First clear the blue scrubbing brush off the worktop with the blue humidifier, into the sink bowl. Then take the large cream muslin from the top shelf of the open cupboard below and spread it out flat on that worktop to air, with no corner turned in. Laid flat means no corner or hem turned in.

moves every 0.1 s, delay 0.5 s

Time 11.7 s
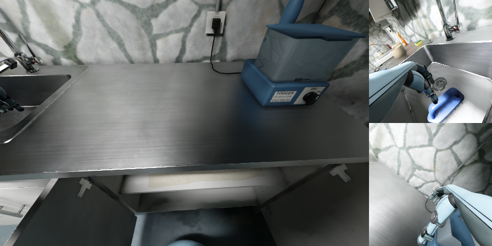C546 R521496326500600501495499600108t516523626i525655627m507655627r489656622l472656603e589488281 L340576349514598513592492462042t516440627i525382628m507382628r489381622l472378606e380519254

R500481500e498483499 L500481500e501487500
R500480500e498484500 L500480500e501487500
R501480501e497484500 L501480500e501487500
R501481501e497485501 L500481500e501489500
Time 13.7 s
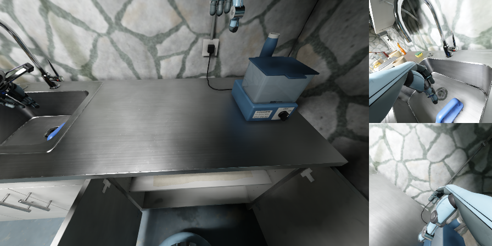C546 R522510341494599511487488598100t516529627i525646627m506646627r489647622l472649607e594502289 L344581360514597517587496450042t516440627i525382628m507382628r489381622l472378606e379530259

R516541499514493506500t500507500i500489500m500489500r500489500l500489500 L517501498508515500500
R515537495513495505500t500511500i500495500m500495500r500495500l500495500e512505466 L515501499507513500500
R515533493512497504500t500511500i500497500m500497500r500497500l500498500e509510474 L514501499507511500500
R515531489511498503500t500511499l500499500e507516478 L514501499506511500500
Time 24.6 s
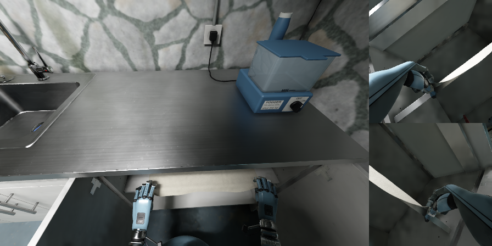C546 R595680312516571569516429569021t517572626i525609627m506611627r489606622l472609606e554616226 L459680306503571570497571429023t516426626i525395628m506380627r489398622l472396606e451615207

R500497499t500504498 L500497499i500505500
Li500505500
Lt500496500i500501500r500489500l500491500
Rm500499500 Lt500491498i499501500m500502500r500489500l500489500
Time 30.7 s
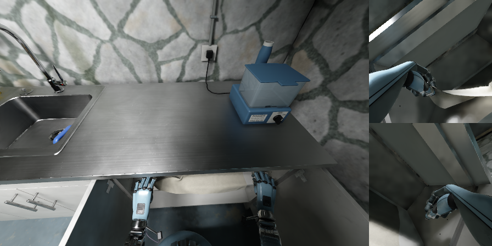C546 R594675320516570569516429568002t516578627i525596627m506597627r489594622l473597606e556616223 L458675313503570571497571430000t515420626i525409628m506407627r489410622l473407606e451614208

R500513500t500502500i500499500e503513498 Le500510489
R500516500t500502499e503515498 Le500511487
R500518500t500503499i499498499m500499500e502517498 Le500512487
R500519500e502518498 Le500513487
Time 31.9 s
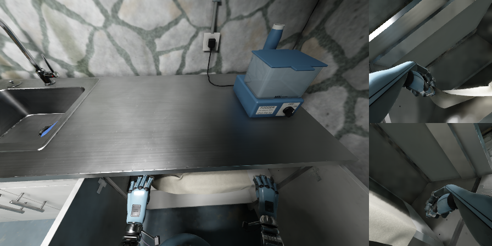C546 R594675315516570569516429569000t516583625i525593627m506593627r489594622l473597606e559614217 L459658308503571571497571430000t515420626i525409628m506407627r489410622l473407606e450608192

hold
hold
hold
hold
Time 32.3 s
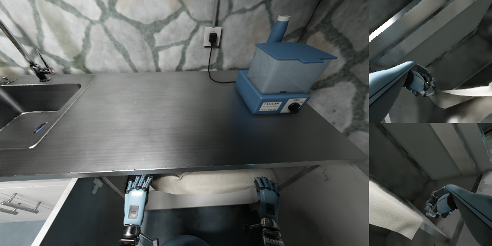C546 R594675312516570569516429568000t516583625i525593627m506593627r489594622l473597606e560614215 L459652306503570571497571430000t515420626i525409628m506407627r489410622l473407606e451606187

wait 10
R498499501492500502500t500501500i500501500m500502500r500502500l500502501
R496498501485499503500t500492502i501510501m500511501r500511501l499511501
R495496500483499503500t500483503i501519501m500519501r500519501l498521501 L499499500
R495497500482499504500t500479502i500522500l500517500
R495497501482499504500m500514499r500512499l501513499 L500500500
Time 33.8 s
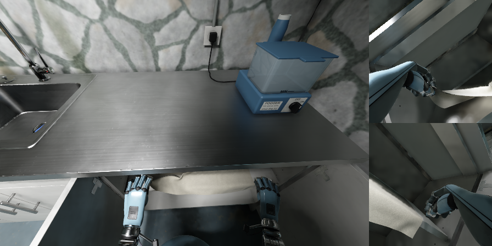C546 R594675312516570569516429568000t516583625i525593627m506593627r489594622l473597606e561614214 L459652306503570571497571430000t515420626i525409628m506407627r489410622l473407606e451607186

R495497501483499503500r500508499
R495498501483499503500t500496498
R496499501483499504500t500500498
R496498501483499504500t500501498
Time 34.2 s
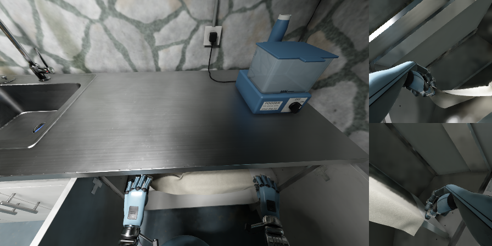C546 R593675312513582556518443580012t516575627i526603628m506604628r489605623l472608608e560612205 L459652306503570571497571430000t515420626i525409628m506407627r489410622l473407606e451607186

R495499501482499504500
R495499501482499504500t500499500
R496499501484499503500
R498499500490500502500
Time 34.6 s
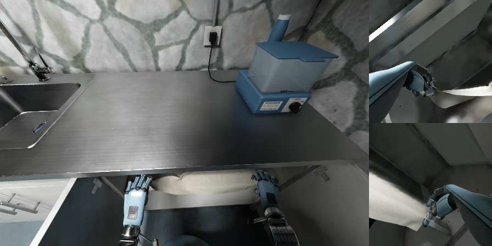C546 R590675311507595532519468593042t516559629i525618628m506618627r489618623l472621607e567608198 L459652306503570571497571430000t515420626i525409628m506407627r489410622l473407606e451607186

R499500500
R499505500
R500509501
R500511501
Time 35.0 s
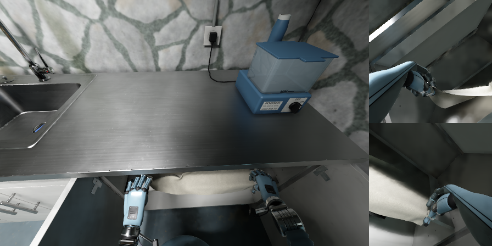C546 R588674311502600509519491598040t516561627i525618628m506618627r489619623l473621607e581604201 L459652306503570571497571430000t515420626i525409628m506407627r489410622l473407606e451607186

R500511503
R499507513
R499504523
R499503529
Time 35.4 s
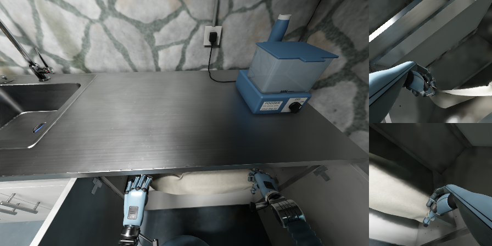C546 R587675310499600496519504598042t516560627i525618628m506618627r489619623l473621607e584603204 L459652306503570571497571430000t515420626i525409628m506407627r489410622l473407606e451607186

R499502527i500503501m500501501
R499496517i500504501
R500491506
R500491501
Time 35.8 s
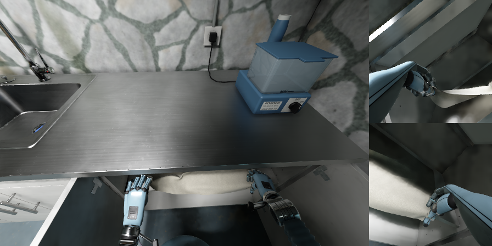C546 R587679314499600497519503598040t516560627i525616627m506618627r489619623l473621607e583605208 L459652306503570571497571430000t515420626i525409628m506407627r489410622l473407606e451607186

Ri500499500
hold
hold
hold
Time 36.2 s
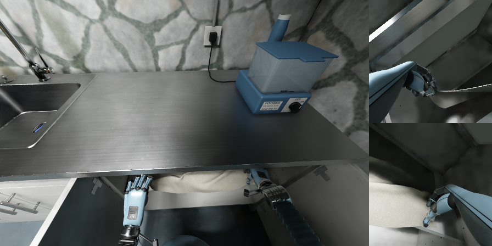C546 R586678323499600496519504598042t516560627i525618628m506618627r489619623l473621607e584607217 L459652306503570571497571430000t515420626i525409628m506407627r489410622l473407606e451607186

hold
hold
hold
hold
hold
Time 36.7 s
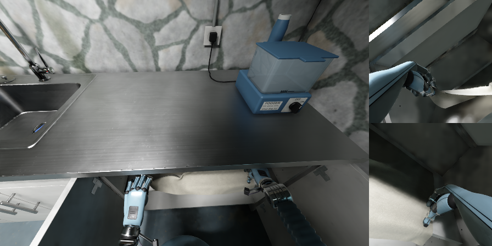C546 R586676324499600497519504598042t516560627i525618628m506619628r489619623l473621607e584606216 L459652306503570571497571430000t515420626i525409628m506407627r489410622l473407606e451607186

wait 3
R501505501503500499500
R500510502505500499500
R499510501504500500500
R500506501
hold
hold
Rt501502500i500499500m500499500r500494500l500495500
Rt501505500i500497500m500498500
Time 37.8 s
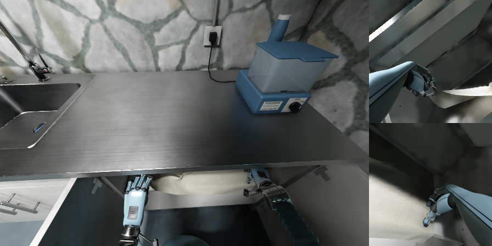C546 R586678324500600500519500598042t516560627i525618628m506619628r489619623l473621607e582607216 L459652306503570571497571430000t515420626i525409628m506407627r489410622l473407606e450607186

Rt501508499i500495499m500497499
Rt500509499i500494499m500497499r500498500l500498500
Rt500508499i500494499m500496499r500497500l500497500
Rt500507499i500494500m500495500r500495500l500495500
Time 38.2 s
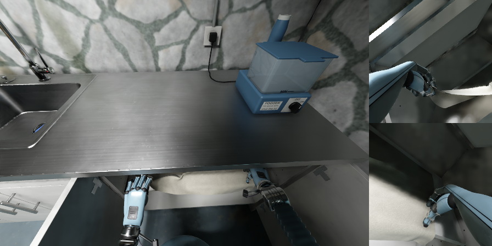C546 R587679325500600502519498598042t516559627i525618627m506618627r489619623l473621607e581608217 L459652306503570571497571430000t515420626i525409628m506407627r489410622l473407606e451607186

Rt501507499i499494500m500494500r500494500l500494500
Rt500506499i499495500m500495500r500495500l500494500
Rt500505499i500496500m500496500r500496500
Ri500497500m500497500r500497500l500497500
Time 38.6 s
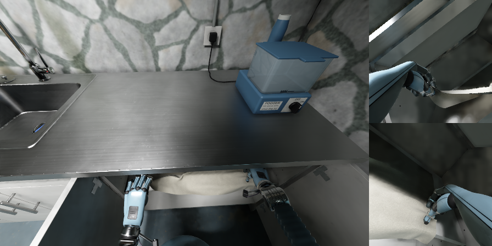C546 R587679325500600502519498598030t516567626i525612626m506615626r489613623l472616607e581608217 L459652306503570571497571430000t515420626i525409628m506407627r489410622l473407606e451607186

Rt500503500i500497500
R499502498t500502500m500498500r500498500l500498500
Rt500504497i500494500m500494500r500494500l500494500
R500503499
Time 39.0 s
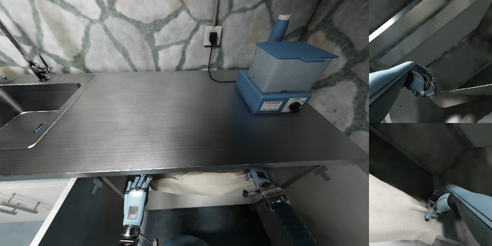C546 R587679325500600502519498598016t516575625i524606626m506609626r489606623l472608607e581608217 L459652306503570571497571430000t515420626i525409628m506407627r489410622l473407606e451607186

R500502499
Rt500501500i500498500m500498500r500498500l500498500
R500500499
R500499499m500498500r500499500
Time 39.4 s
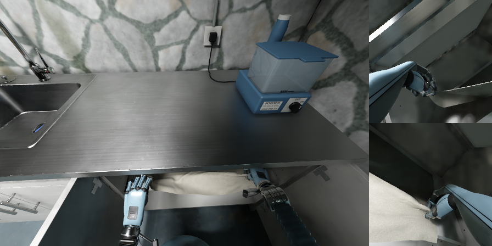C546 R586679325500600502519498598008t516579626i524602626m506605626r489603623l472606607e581608216 L459652306503570571497571430000t515420626i525409628m506407627r489410622l473407606e451607186

R500498500t500501500i500499500r500499500l500499500
R500497500
R500497500
R500498500
hold
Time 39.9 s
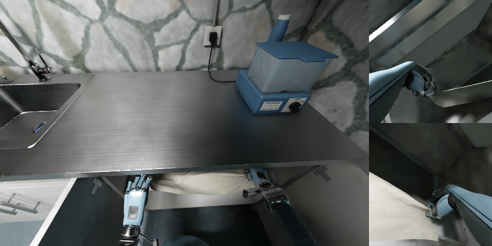C546 R586679325500600502519498598000t517583624i524597626m506600626r489597623l472600607e581608216 L459652306503570571497571430000t515420626i525409628m506407627r489410622l473407606e451607186

hold
R499500510
R499500520
R499500523
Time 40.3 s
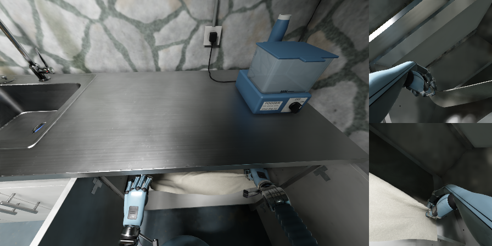C546 R586678325500600502519498598000t517583624i524597626m506599626r489597623l472599607e582608216 L459652306503570571497571430000t515420626i525409628m506407627r489410622l473407606e451607186

R499500521
R499500513
Rt500502500
Rt500496502i500504501m500505501r500505500l500505500
R500498499t500489504i500513502m500513502r500515500l500513501
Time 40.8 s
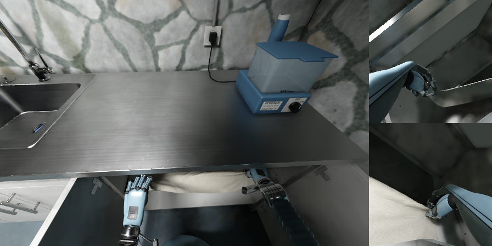C546 R586678329500600502519498598000t516583624i524597626m506599626r489597623l472599607e582608220 L459652306503570571497571430000t515420626i525409628m506407627r489410622l473407606e451607186

R500497500t500482503i500519501m500515501r500514501l500518500
R500495500t500485502i500516500m500514500r500516500l501516499
R500491499
R500486498t500494501l500504499
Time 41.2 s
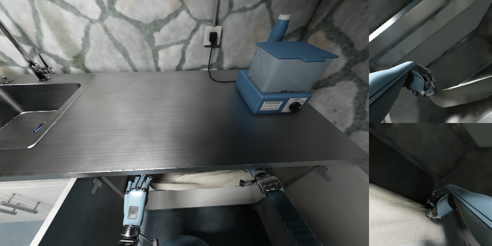C546 R586678335500600501519499598000t516583624i524597626m506599626r489597623l472599607e581609226 L459652306503570571497571430000t515420626i525409628m506407627r489410622l473407606e451607186

R500484498499500500500t500496500
R500485496498500500500t500499499
R501488490497500500500t500499498
R501492483
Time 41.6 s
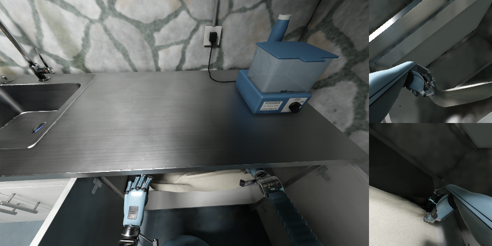C546 R586677335500600502519498598030t516568628i524615627m506614627r489613623l472617607e582609225 L459652306503570571497571430000t515420626i525409628m506407627r489410622l473407606e450607186

R501496479498500501500
R501499480498500501500
R501501488
hold
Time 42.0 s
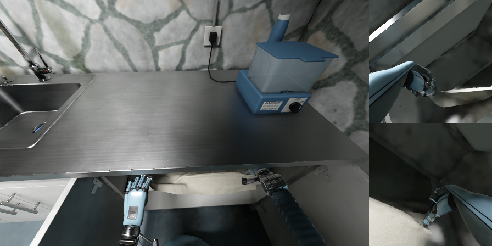C546 R586671334500600500519500598041t516561628i524618627m506618627r489618623l472621606e584607223 L459652306503570571497571430000t515420626i525409628m506407627r489410622l473407606e450607186

hold
R500500500
hold
hold
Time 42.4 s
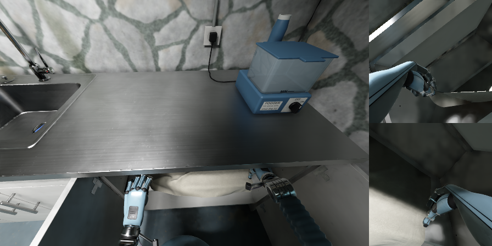C546 R586668325499600497519503598042t516560627i524618627m506618627r489618623l472621606e586605216 L459652306503570571497571430000t515420626i525409628m506407627r489410622l473407606e450607186

hold
hold
hold
hold
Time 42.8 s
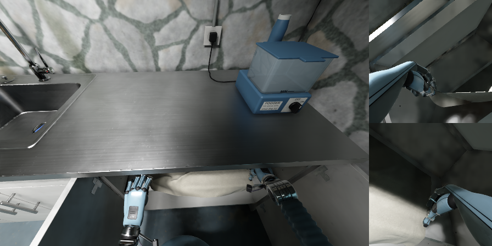C546 R586669324499600497519503598042t516560627i524618627m506618627r489618623l472621606e586605215 L459652306503570571497571430000t515420626i525409628m506407627r489410622l473407606e450607186

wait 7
R499502493507500499500
R499505486515500497500
R499506482518500496500
R499506482518500497500
R499507483518500497500
R499508483518500496500
R499510485517500496500
R499512487517500497500
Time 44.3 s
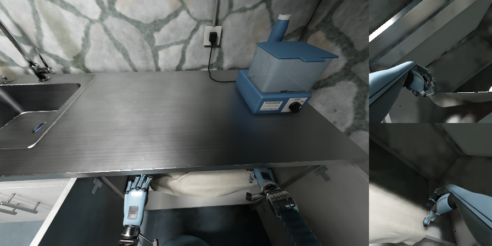C546 R586670321502599511519489598042t516560627i524618627m506618627r489618623l472621606e581606209 L459652306503570571497571430000t515420626i525409628m506407627r489410622l473407606e451607186

R498514489517500497500
R498514490517500497500
R499514490518499497500
R499513491516499497500
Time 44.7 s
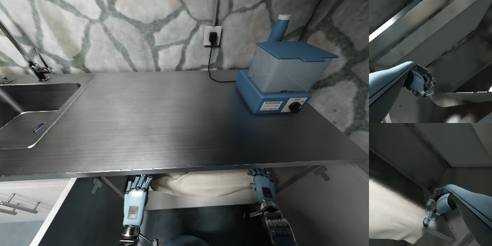C546 R586673315507593537517462591042t516560627i524618627m506618627r489618623l472621606e566609200 L459652306503570571497571430000t515420626i525409628m506407627r489410622l473407606e451607186

R500507495509500498500
R500502499503501499500
hold
hold
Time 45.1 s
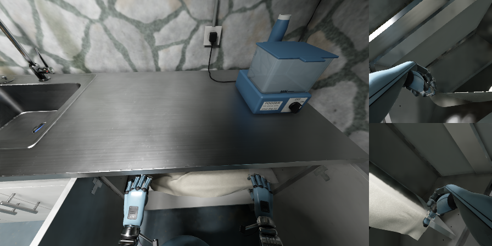C546 R586678311511579560515439578042t516560627i524618627m506618627r489618623l472621606e557612206 L459652306503570571497571430000t515420626i525409628m506407627r489410622l473407606e451607186

R501498502492499502500r500499500l500499500
R501496503484499503500t500502500i500498500m500499500
R500494502482500503500t500499500i501500500m500500501
R500494503482500503500t500502500i500498500m500499500
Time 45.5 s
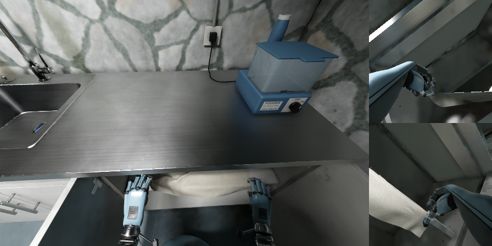C546 R585680310513570570513429569042t516560627i524618627m506618627r489618623l472621606e558615216 L459652306503570571497571430000t515420626i525409628m506407627r489410622l473407606e451607186

R501494503482500503500t500499500i500500501
R500495503482500503500t500502500i500498500
R500495503482500503500t500501500i500501500
R500496503482500503500i500500499
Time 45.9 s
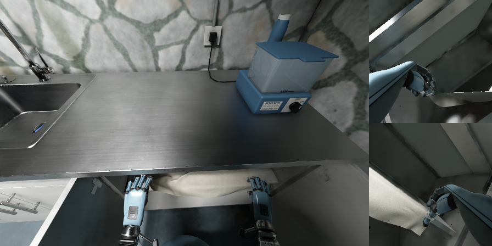C546 R585680310510581558514441579041t516560627i525617627m506618627r489618623l472621606e557613209 L459652306503570571497571430000t515420626i525409628m506407627r489410622l473407606e451607186

R500496503482500503500i500501500
R501496503482500503500
R501497504482500504500
R500498503483500503500
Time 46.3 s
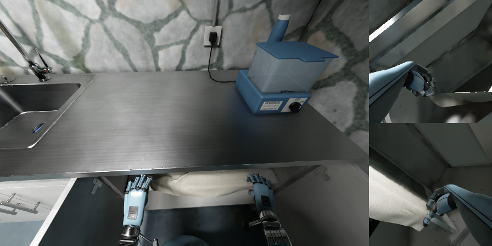C546 R585678311506594533517466593039t516561628i525616628m506617627r489618623l472620606e563609200 L459652306503570571497571430000t515420626i525409628m506407627r489410622l473407606e451607186

R500503501489500502500
R500508500
hold
R500503501
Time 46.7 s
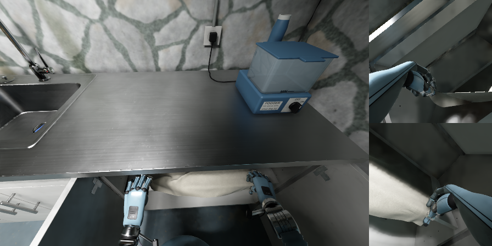C546 R585677311501600506518494598039t516561628i525617627m506617627r489618623l472620606e578605201 L459652306503570571497571430000t515420626i525409628m506407627r489410622l473407606e451607186

R500503511
R499503521
R499503526
R499503526i500502501e503504526
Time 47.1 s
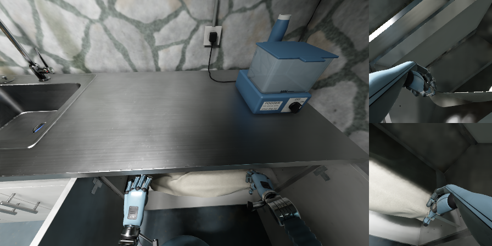C546 R585678311498600494518507598039t516561628i525616627m506617627r489618623l472620606e586603207 L459652306503570571497571430000t515420626i525409628m506407627r489410622l473407606e451607186

R499503526m500501501
R499503524i500503502
R499503515
hold
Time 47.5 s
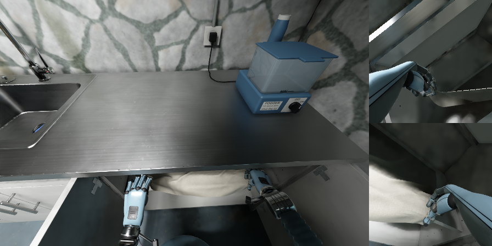C546 R585678317498600494518506598038t516561628i525615627m506617627r489618623l472620606e586604211 L459652306503570571497571430000t515420626i525409628m506407627r489410622l473407606e451607186

Ri501504501
hold
R500504499
hold
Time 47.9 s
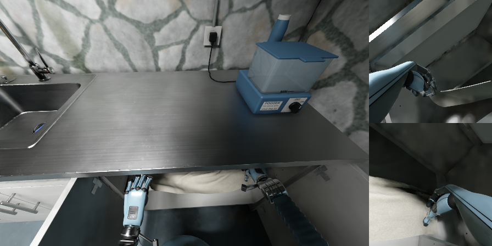C546 R585678328498600494518506598039t516561628i524616627m506617627r489618623l472620606e587606222 L459652306503570571497571430000t515420626i525409628m506407627r489410622l473407606e451607186

R500504499500500500500m501500500
R500504498506500499500
R500504496512500497500
R499503495511500497500
R499502496507500498500t500499500i500501500m499500500r500496500l500496500
R500503497504500499500t500502500i499497499m499499500r500495500l500495500
R500503496502501500500t500504500i499495499m499498500
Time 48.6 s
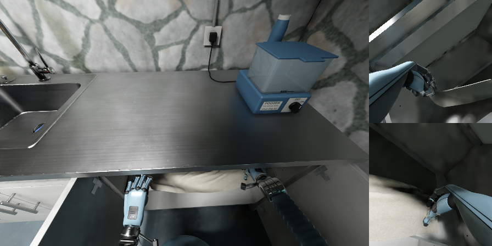C546 R584678329499600494518506598039t516561628i525617627m507617628r489618623l472620606e587606223 L459652306503570571497571430000t515420626i525409628m506407627r489410622l473407606e451607186

R500503495502501500500t501507499i499494499m500497499
R500503495t501504499m500497499r500498500l500498500
R499503495502500499500t501509498i500492499m500493499r500494500l500494500
R499503496503500499500t500505499i500495500m500494500r500494500l500494500
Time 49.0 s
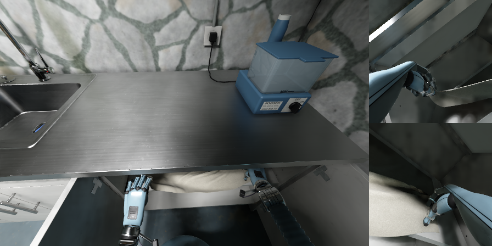C546 R584678328502600509518491598040t516561627i525619628m507617628r489617623l472619606e580609217 L459652306503570571497571430000t515420626i525409628m506407627r489410622l473407606e451607186

R499502495503500500500t500506499i500495500m500495500r500495500l500495500
R500502495503500500500m500497500r500496500l500496500
R500502495504500499500t500505500i500496500m500497500
R499501495505500499500m500497500r500497500l501498500
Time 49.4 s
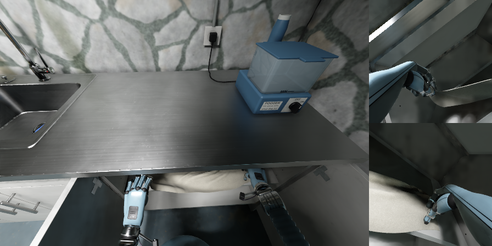C546 R584678327502599511518489598030t516567627i524613627m506614627r489613623l472615606e578609215 L459652306503570571497571430000t515420626i525409628m506407627r489410622l473407606e451607186

R499503495505500499500t500502500i500497499m500497500l501498500
R500504496505500499500t500504497i500493499m500493500r500493499l500493500
R500504498500500499500l500494500
R501503500494500500500
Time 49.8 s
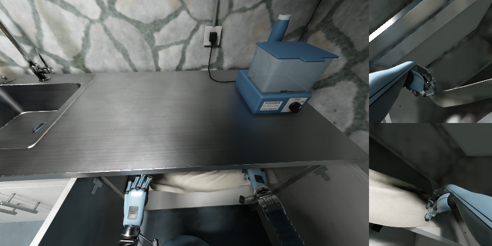C546 R584679325502599515518484597017t517574625i524607627m506608627r489606623l472608606e575610213 L459652306503570571497571430000t515420626i525409628m506407627r489410622l473407606e450607186

R501502503489500502500t500501500i500498500m500498500l500498500
R501501504485500503500r500499500
R501501504483500503500t500500501l500498500
R501501504483500503500t500499501r500499500
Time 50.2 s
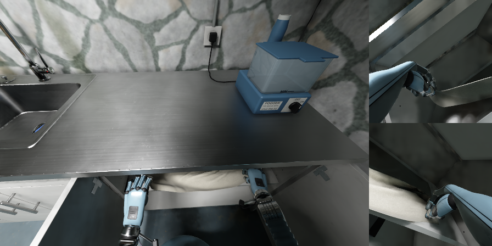C546 R584678324504597523518477596006t517581625i524602626m506603627r489602623l473604606e571611210 L459652306503570571497571430000t515420626i525409628m506407627r489410622l473407606e451607186

R500500503484500503500
R500500502486500503500t500499501i500501501
R500500499492500502500t500492502i501506501m500505501r500507500l500508500
R500500497t500490502i501508501m500509501r500510500l500511500
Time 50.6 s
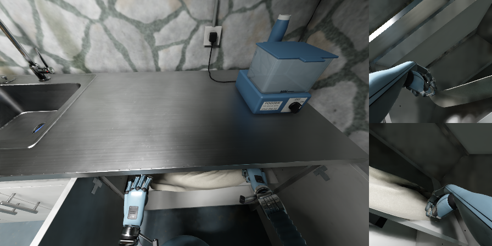C546 R584679324501600508518492598000t517584623i524598626m506598627r489597622l472600606e579608214 L459652306503570571497571430000t515420626i525409628m506407627r489410622l473407606e451607186

R499501496502500500500i500508501m500510501l500509500
R499501496504500499500t499493502i500509501m500511501r500506500l500506500
R499502496503500499500i500508501m500509501
R500502497503500499500t500497502i500510501m500509501r500505500l500505500
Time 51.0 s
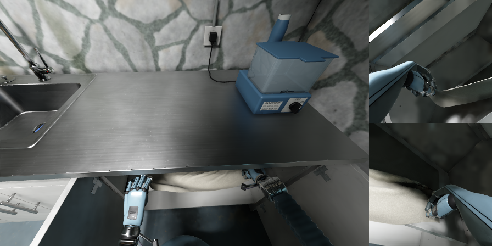C546 R584679324497599484518516597000t517583624i524597626m506598626r489596622l472598606e590604224 L459652306503570571497571430000t515420626i525409628m506407627r489410622l473407606e451607186

R500502497503500500500t500497499m500507501
R500502496502500500500t500495499i500510501m501508501r500505500l500505500
R500503496502500500500t500492499
R499503496t501498499i500509501m500506501r500505500l500504500
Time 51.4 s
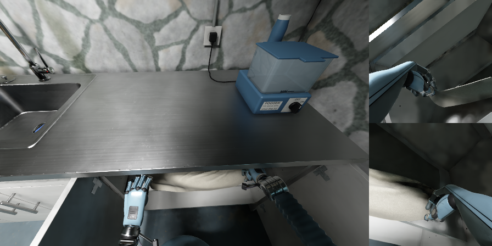C546 R583678323497599485518516597017t516573627i525605626m506607627r489606622l472609606e590604222 L459652306503570571497571430000t515420626i525409628m506407627r489410622l473407606e451607186

R499503496501500499500t501499498
R499503497t500497500i501508501m500505501r500505500l500505500
R500503496501500500500i501506501
Ri501504501
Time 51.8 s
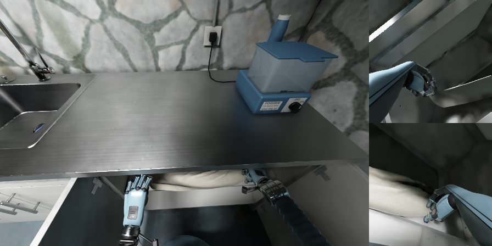C546 R583678322498599488518512598031t516567628i524613627m506616627r489612622l472615606e589604219 L459652306503570571497571430000t515420626i525409628m506407627r489410622l473407606e451607186

R500504498m500501500
Ri500500501m500499500
Ri500499501m500498500
Rm500497501
